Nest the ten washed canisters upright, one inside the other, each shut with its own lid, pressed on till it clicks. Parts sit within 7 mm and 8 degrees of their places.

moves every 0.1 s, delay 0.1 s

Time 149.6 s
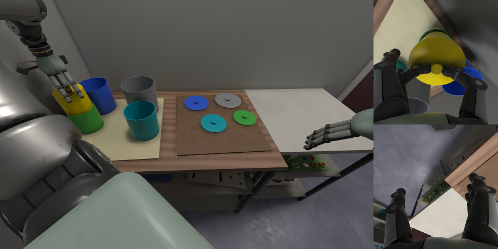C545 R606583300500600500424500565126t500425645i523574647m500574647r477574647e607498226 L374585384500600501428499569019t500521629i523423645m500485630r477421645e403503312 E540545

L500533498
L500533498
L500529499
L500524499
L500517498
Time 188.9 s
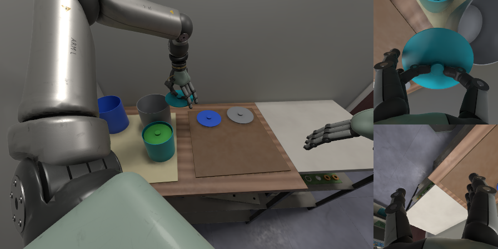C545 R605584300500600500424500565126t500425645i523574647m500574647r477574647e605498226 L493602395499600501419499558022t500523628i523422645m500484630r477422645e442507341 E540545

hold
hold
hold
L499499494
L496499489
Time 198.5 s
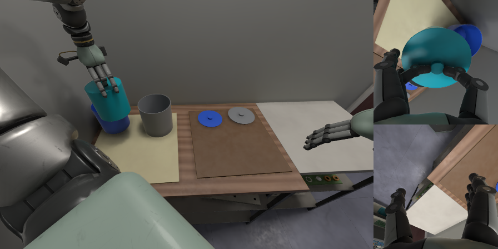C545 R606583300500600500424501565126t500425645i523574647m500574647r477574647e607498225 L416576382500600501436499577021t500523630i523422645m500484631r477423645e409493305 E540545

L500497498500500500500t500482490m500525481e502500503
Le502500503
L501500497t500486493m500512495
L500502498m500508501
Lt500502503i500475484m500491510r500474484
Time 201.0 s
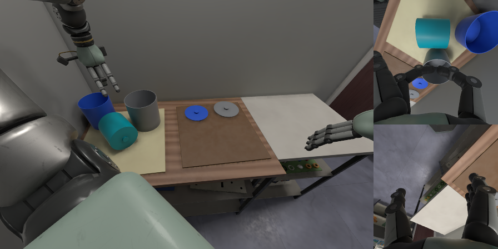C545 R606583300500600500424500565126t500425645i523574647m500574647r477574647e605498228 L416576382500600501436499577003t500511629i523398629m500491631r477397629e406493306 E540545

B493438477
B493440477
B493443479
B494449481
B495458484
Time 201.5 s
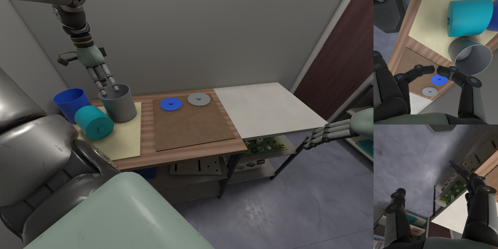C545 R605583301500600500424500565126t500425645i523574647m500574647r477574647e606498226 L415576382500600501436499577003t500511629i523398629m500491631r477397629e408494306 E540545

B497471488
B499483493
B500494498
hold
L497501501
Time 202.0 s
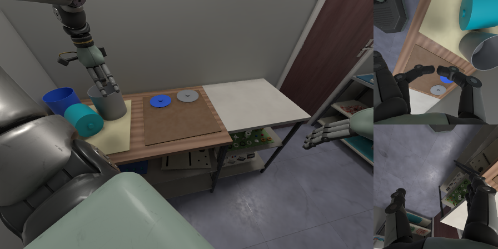C545 R605583301500600500424500565126t500425645i523574647m500574647r477574647e606498227 L415576383500600501436499577003t500511629i523398629m500491631r477397629e408494306 E540545

hold
hold
hold
hold
hold
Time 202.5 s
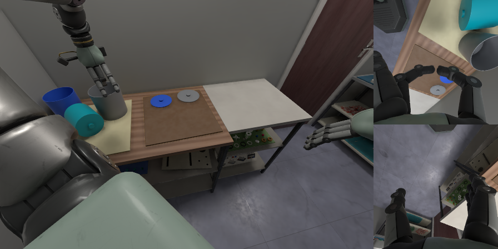C545 R606583300500600500424500565126t500425645i523574647m500574647r477574647e606498226 L416576382500600501436499577003t500511629i523398629m500491631r477397629e408493306 E540545

hold
hold
L499499497500501501500t500503500m500497500
L498500497500502502500t500506500m500494500
L495502496500503503500t500509500m500491500
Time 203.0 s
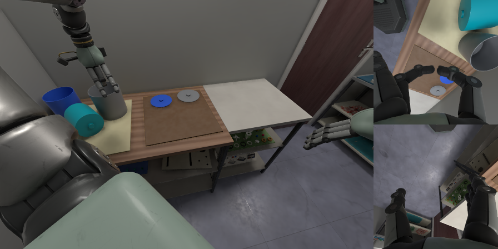C545 R606583300500600499424501565126t500425645i523574647m500574647r477574647e607498226 L415576382499600500437499577005t500512629i523398629m500489631r477397629e409493305 E540545

L492505496500505505500t500511501m500489500
L488508496501508507500t500512501m500488500
L486510495501509508500t500512501m500489500
L485511494500510510500
L484512494500511511500
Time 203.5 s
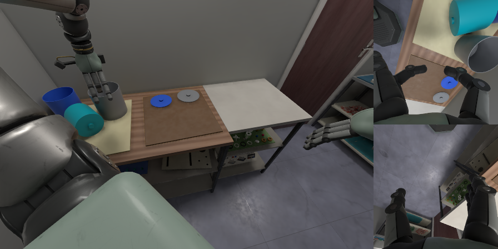C545 R606583300500600500424501565126t500425645i523574647m500574647r477574647e607498226 L408582380485599502450491586037t500528629i523398629m500473631r477397629e410492305 E540545

L484514494500512511500t500503500m500498500e498503502
L485515494500512511500e493508503
L485516495500512511500e494506503
L486515495500512511500
L487516495500512511500
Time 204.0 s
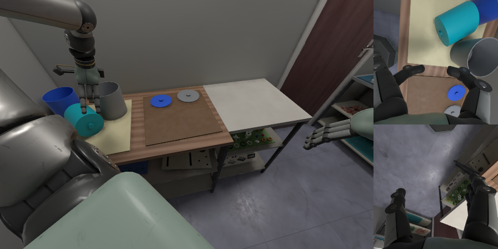C545 R606583300500600500424501565126t500425645i523574647m500574647r477574647e607498226 L400590379468594507471484594042t500531629i523398629m500471631r477397629e408494305 E540545

L488517495501511511500
L488518495501511511500
L488518496500512511500e496509507
L489518497500512511500e491514508
L489519496501511511500e494512509
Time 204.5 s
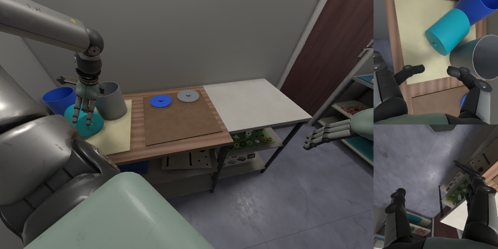C545 R606583300500600500424500565126t500425645i523574647m500574647r477574647e606498226 L393600377451586516497480598042t500531629i523398629m500471631r477397629e407496307 E540545

L490520496501511511500e499509512
L491519497500512511500
L492520497500512511500
L492521497500512511500
L493522497500512511500
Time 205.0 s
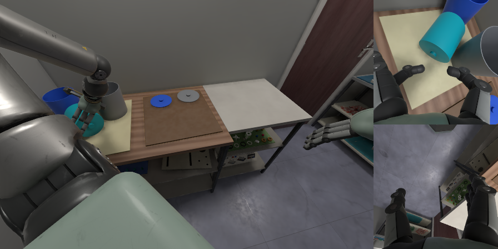C545 R606583300500600500424500565126t500425645i523574647m500574647r477574647e606498226 L387611377439574528523482596042t500531629i523398629m500471631r477397629e406501313 E540545

L493522498501512511500
L493523498501512511500
L494523498500511511500
L495523498500511511500
L496523499501512511500
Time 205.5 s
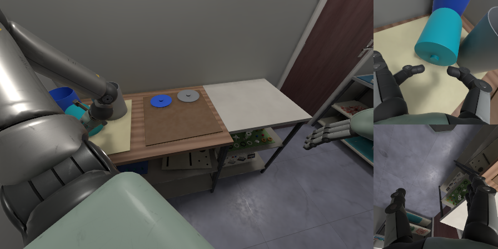C545 R606583300500600500424500565126t500425645i523574647m500574647r477574647e607498226 L383624377433561543546489588042t500531629i523398629m500471631r477397629e406511323 E540545

L496523499501511510500
L497520500500510509500
L498516500500508507500
L499513499501506506500
L499508498501504504500
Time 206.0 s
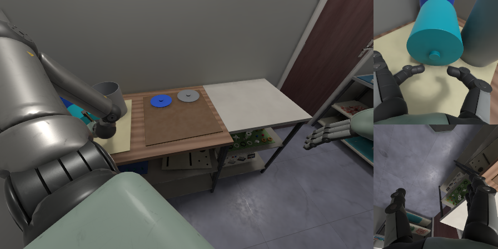C545 R606583300500600500424500565126t500425645i523574647m500574647r477574647e607498226 L381635377433549555563498578042t500531629i523398629m500471631r477397629e404526330 E540545

L499505498500503502500
hold
hold
hold
hold
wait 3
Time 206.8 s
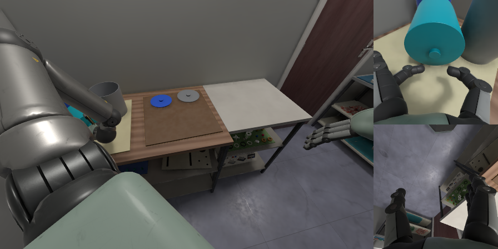C545 R606583300500600500424500565126t500425645i523574647m500574647r477574647e607498226 L381638377433547558565500576042t500531629i523398629m500471631r477397629e404530331 E540545

L501499499
hold
L501499498
hold
hold
L498500500
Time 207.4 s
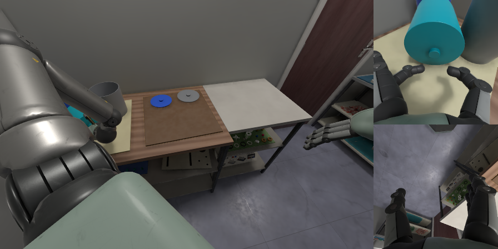C545 R606583300500600500424500565126t500425645i523574647m500574647r477574647e607498226 L381638377433547558565500576042t500531629i523398629m500471631r477397629e403530331 E540545

L495501501
L492502503500499501500
L490503505500498501500
L489503506
L488502506
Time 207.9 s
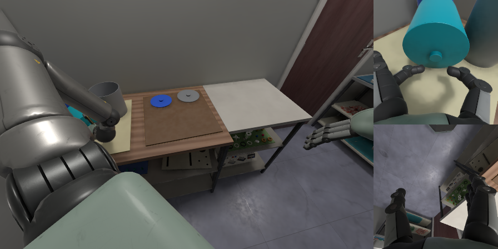C545 R606583300500600500424500565126t500425645i523574647m500574647r477574647e607498226 L377639379432547556564500577042t500531629i523398629m500471631r477397629e403531332 E540545

L489500506
L491499505
L494498504
L495498503t500496500m500502500
L497499502t500493500m500505500
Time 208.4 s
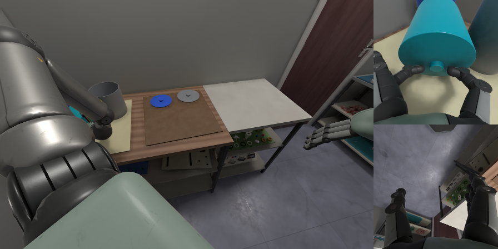C545 R606583300500600500424500565126t500425645i523574647m500574647r477574647e607498226 L372640383432547557564500577042t500531629i523398629m500471631r477397629e405529332 E540545

L497499501500499500500
Lm500505500
Lm500505500
Lm500505500
Lt500498500m500505500
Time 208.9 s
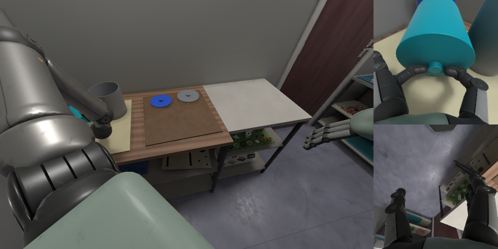C545 R606583300500600500424500565126t500425645i523574647m500574647r477574647e606498226 L372640384432547556564500577030t500525629i523398629m500477631r477397629e405529332 E540545

Lt500497500m500499500
Lt500497500
Lt500496500
hold
Lt500497500
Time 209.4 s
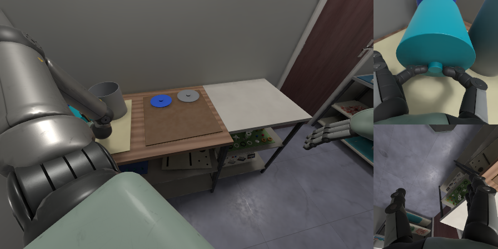C545 R606583300500600500424500565126t500425645i523574647m500574647r477574647e606498226 L372640384432547556564500577027t500521629i523398629m500477630r477397629e405529332 E540545

Lt500500499m500504499
Lt500495497i500502502m500514494r500505504
Lt500489494i500506505m500521489r500506505
Lt500487493i500508506m500522488r500506505
Lt500486493i500507506r500506505
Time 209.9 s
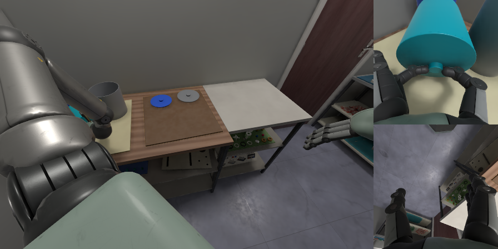C545 R606583300500600500424501565126t500425645i523574647m500574647r477574647e606498226 L372640384432547556564500577023t500520628i523401632m500480629r477402633e405529332 E540545

Li500506505r500506505
Li500507505m500522488r500507505
Lr500507504
Li500503502r500507504
Li500499499r500507504
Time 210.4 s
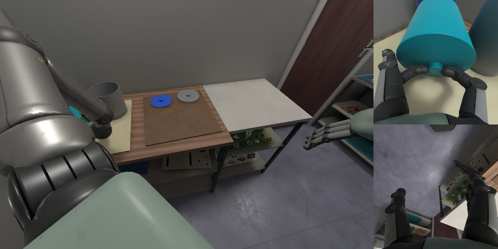C545 R606583300500600500424500565126t500425645i523574647m500574647r477574647e606498226 L372640384432547556564501577022t500520628i523413641m500480630r477412640e405529332 E540545

Lr500507504
hold
Lr500505502
hold
Lr500503501
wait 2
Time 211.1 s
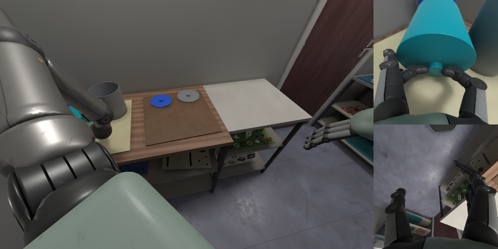C545 R606583300500600500424500565126t500425645i523574647m500574647r477574647e606498226 L372640384432547556563501577022t500520628i523414642m500480630r477421645e405529332 E540545

L499497499500500499500
L499495500499500498500
L499493500498500497500
L499491499497500496500
L500489498496500494500
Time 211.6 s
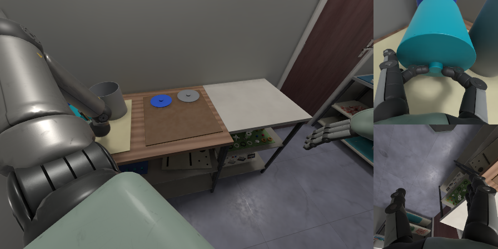C545 R606583300500600499424501565126t500425645i523574647m500574647r477574647e607498226 L371639384433550555563500577022t500520628i523414642m500480630r477422645e406526332 E540545

L502486497495500493500
L504484496494500492500
L505484494493500492500
L505484494493500492500
L504484495493500491500
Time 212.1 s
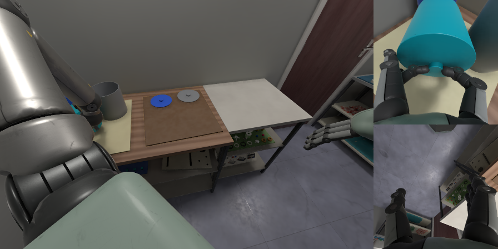C545 R606583300500600499424501565126t500425645i523574647m500574647r477574647e607498226 L373632382442566547564500577022t500520629i523414642m500481630r477422645e413509327 E540545

L504485495493500491500
L504486495493500491500
L503487496494500492500
L502488497494500492500
L502490497495499493500
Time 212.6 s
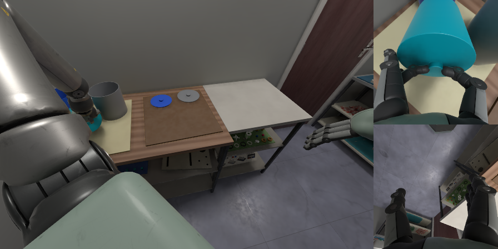C545 R606583300500600499424501565126t500425645i523574647m500574647r477574647e607498226 L375626381453579539564500577022t500520629i523414642m500481630r477422645e415500321 E540545

L501491498496500495500
L501494497497500496500
L501495498
L501495499500500499500
L501496498
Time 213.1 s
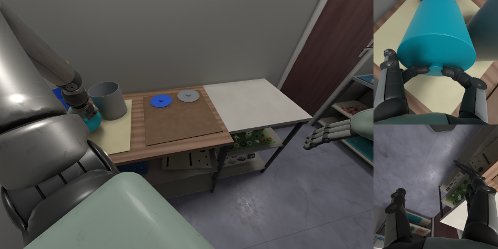C545 R606583300500600499424501565126t500425645i523574647m500574647r477574647e607498226 L375624380459585534564500577022t500520629i523414642m500481630r477422645e415497317 E540545

L501497498500500500500
hold
hold
L502497497499500499500
L502496497499500498500
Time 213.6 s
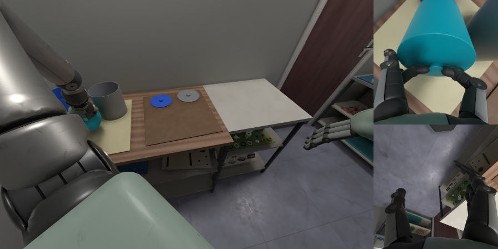C545 R606583300500600499424501565126t500425645i523574647m500574647r477574647e607498226 L375624381459585533564500577022t500520629i523414642m500481630r477422645e415497317 E540545

L503493496498500497500
L504493495497500496500
L505493495496500495500e504496498
L505492494495500494500
L505491494495500493500
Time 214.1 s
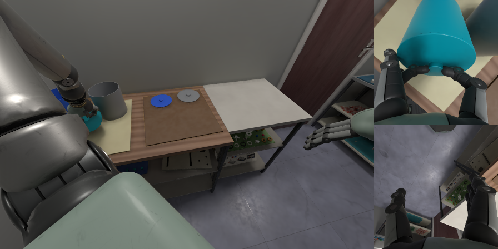C545 R606583300500600499424501565126t500425645i523574647m500574647r477574647e607498226 L378622379466590528564500577022t500520629i523414642m500481630r477422645e416495316 E540545

L505491495495500493500
L502491497495500493500
L498492499495500493500
L494492503495500494500
L490493507496500496500
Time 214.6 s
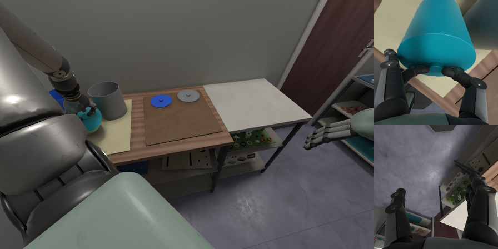C545 R606583300500600500424500565126t500425645i523574647m500574647r477574647e607498226 L378619378478596519564500577022t500520629i523414642m500481630r477422645e415494313 E540545

L486493510497500497500
L484494511497500496500
L481495513497500496500
L480496514497500496500
L481498514497500495500
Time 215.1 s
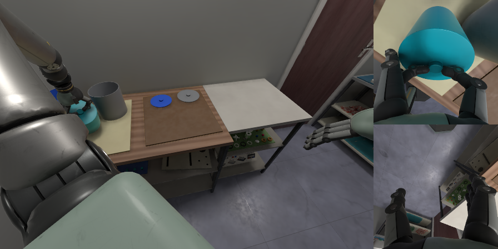C545 R606583300500600500424500565126t500425645i523574647m500574647r477574647e607498226 L370616385485598512564500577022t500520629i523416643m500481630r477422645e412499318 E540545

L482499514497500496500
L483501513497500496500
L486502511497500496500
L487503510497500497500t500487492m500519489r500501501
L488504509498499497500t500486492m500520489
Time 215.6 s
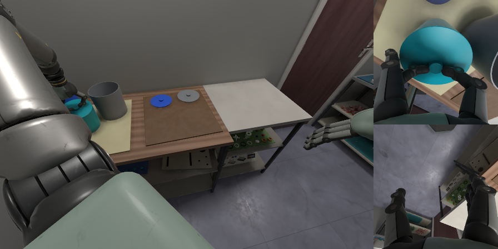C545 R606583300500600500424500565126t500425645i523574647m500574647r477574647e607498226 L361617393494600505564500577022t500520629i523416643m500481630r477422645e409511325 E540545

L489504508498499497500m500521488
L491504506498500498500
L493504505499500498500t500485491
L494503504
L496502502500500499500
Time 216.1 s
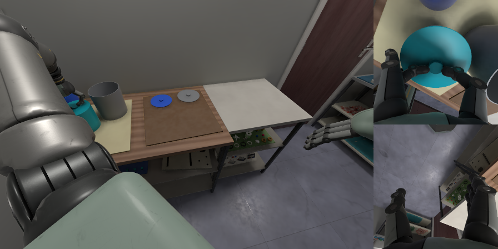C545 R606583300500600500424500565126t500425645i523574647m500574647r477574647e607498225 L355619398499600501563500577022t500520629i523416643m500481630r477423646e406525331 E540545

L498501501499500499500
L497502501
L497502502
hold
hold
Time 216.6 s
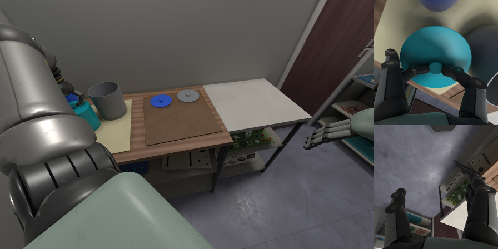C545 R606583301500600500424500565126t500425645i523574647m500574647r477574647e606498226 L353619399500600500563500577022t500520628i523416643m500481630r477423646e405529333 E540545

hold
L500501499t500489494i500496498m500516492
L500500498t500496498i500499499m500506498
Lt500501500i500501500m500501500
Li500501501m500499500
L501499498t500501500i500503502
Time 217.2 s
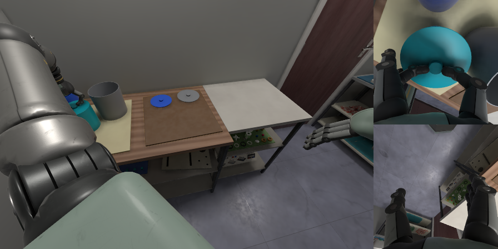C545 R606583301500600499424501565126t500425645i523574647m500574647r477574647e606498226 L354619398500600500563500577023t500520628i523416643m500480630r477423646e406528332 E540545

Lt500501500m500499500
Lt500504500i500497498m500497500r500495498
Lt500509502i500490494m500493500r500489494
Lt500511501m500491500r500483490
Lt500507500i500490493m500495500r500483489
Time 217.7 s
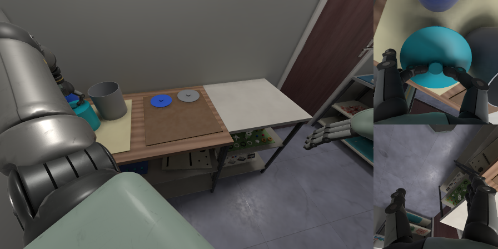C545 R606583300500600500424501565126t500425645i523574647m500574647r477574647e607498226 L354620398500600500563500577031t500524629i523414642m500476630r477418644e406527332 E540545

Lt500504500i500492494r500487491
Lt500501500i500492494r500492493
Lt500499500i500493494r500495496
Lt500499500i500495495r500496497
hold
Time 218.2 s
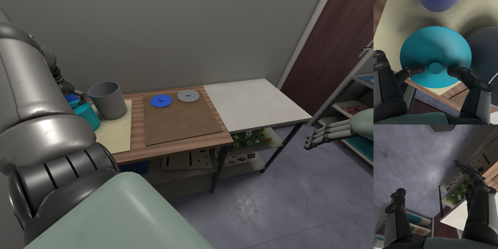C545 R606583300500600500424500565126t500425645i523574647m500574647r477574647e607498226 L354619398500600500563500577043t500531629i523401632m500471630r477401633e406527332 E540545

L500496498i500496496
L500493498i500498498
L500488498
L501484498
L501482498i500495495
